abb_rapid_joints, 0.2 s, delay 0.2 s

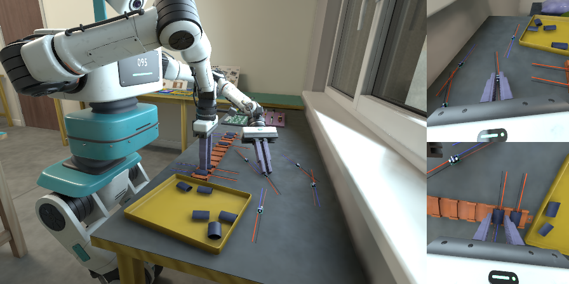R joints 111 -13 -118 97 -70 57 98, 313 99 23, 0 0 -100, 1 -100 0, 36. L joints 69 58 -91 99 -70 30 -45, 524 130 21, 32 -70 -64, -91 -42 0, 11. Torso joints 280. Base. Camera 545 -613 378, -26 90 -34, 96 29 3
T_ROB_R: MoveAbsJ [110.7,-12.8,-118.3,96.8,-70.2,56.6,98.0], vmax, fine, tool0;
T_ROB_R: g_MoveTo 36.2;
T_ROB_L: MoveAbsJ [68.8,57.5,-90.8,98.8,-69.8,30.2,-45.4], vmax, fine, tool0;
T_ROB_L: g_MoveTo 10.7;
Set_torso [279.8];
Set_base [0.0,0.0,0.0];

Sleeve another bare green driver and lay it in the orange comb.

T_ROB_R: MoveAbsJ [113.2,-10.2,-116.0,98.7,-68.5,58.7,96.7], vmax, fine, tool0;
T_ROB_L: MoveAbsJ [73.8,59.8,-89.9,102.9,-71.4,34.0,-39.5], vmax, fine, tool0;
T_ROB_L: g_MoveTo 7.8;
Set_base [0.0,-0.1,0.0];
